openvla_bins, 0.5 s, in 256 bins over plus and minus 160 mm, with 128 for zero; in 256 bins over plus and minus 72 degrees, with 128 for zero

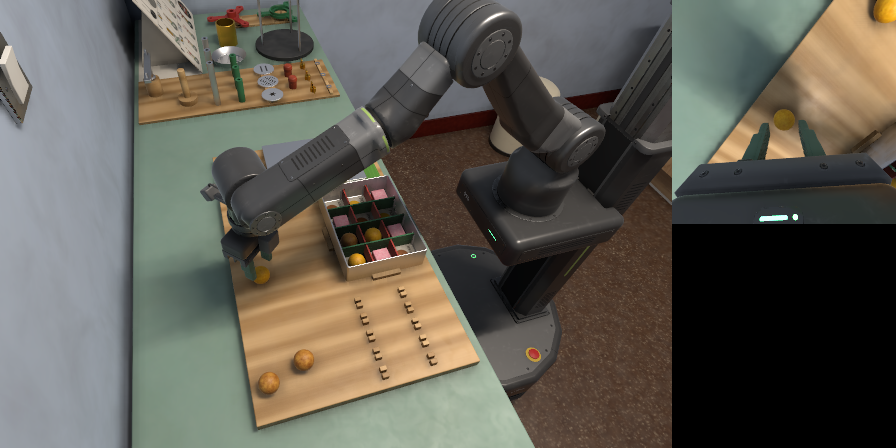R -147 76 809, -3 64 77, 48 -66 58, 41. Base. Camera 749, 3 -64 -77

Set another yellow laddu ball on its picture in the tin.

128 137 138 128 128 128 95 128 128 128
